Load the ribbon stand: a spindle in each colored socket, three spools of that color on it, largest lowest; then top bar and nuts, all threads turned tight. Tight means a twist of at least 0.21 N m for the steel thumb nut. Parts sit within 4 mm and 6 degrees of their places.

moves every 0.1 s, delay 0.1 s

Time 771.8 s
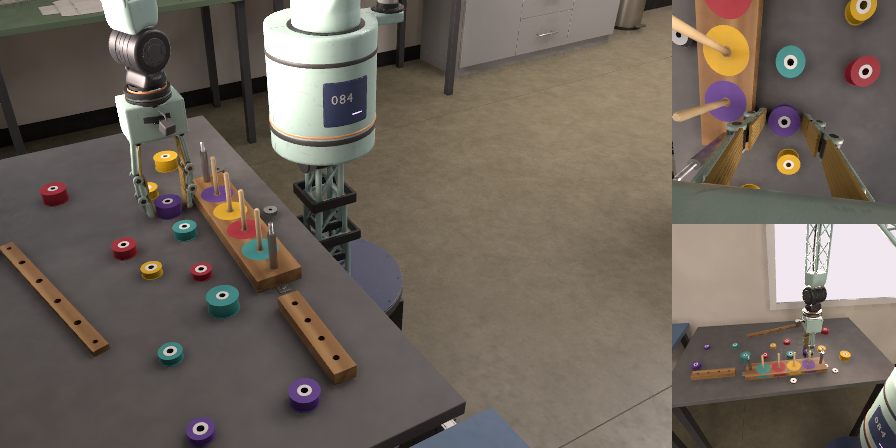C533 R406684554500600500412500453071e409481557

hold
hold
R500500500500500500460
R500500500500500500460
R500500500500500500460
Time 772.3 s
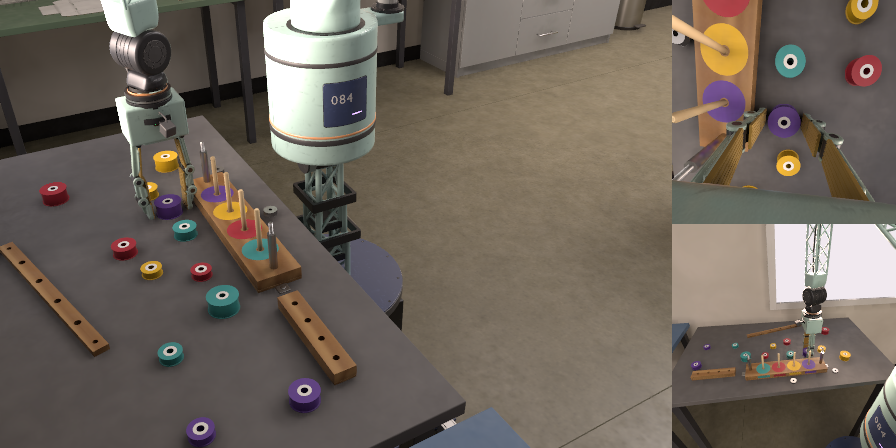C533 R406684554500600500412500453071e409482557

R500500500500500500460
R500500500500500500460
R500500500500500500490
R500499500500500500490
R501491500500500500490
R502481500
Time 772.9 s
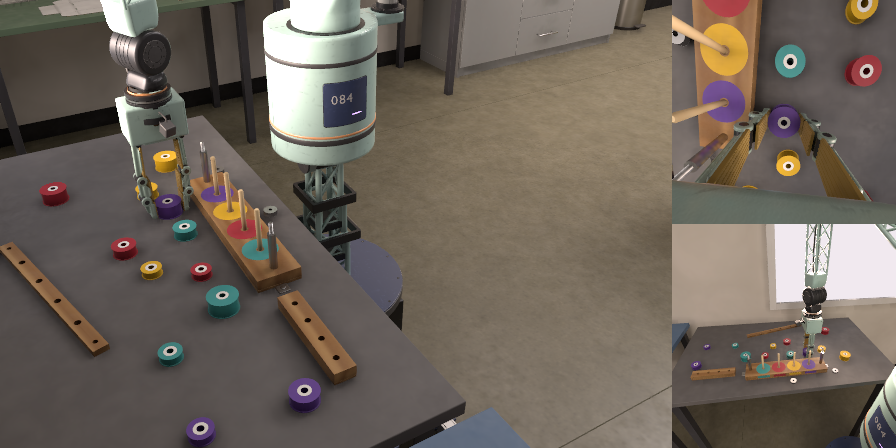C533 R406684554500600500412500453056e409481557

R508469502
R513461504
R517456506
R520456507
R523460507
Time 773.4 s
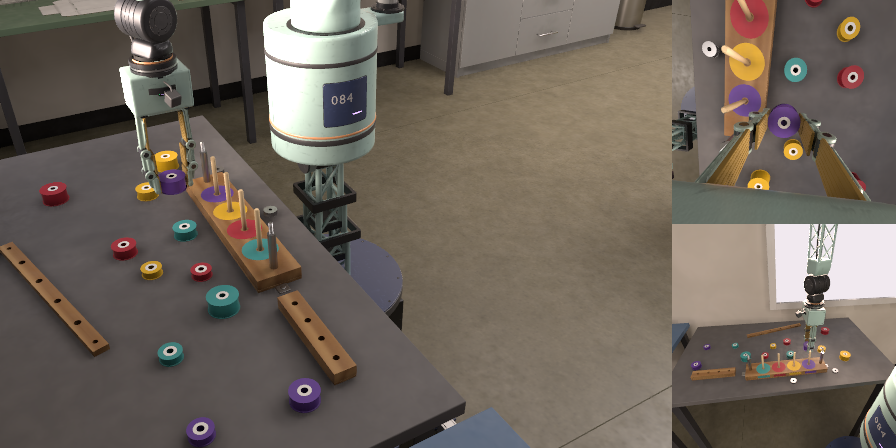C533 R411667556499600499412499453056e419465566

R527464508
R533475510
R536486511
R529498508
R518505506
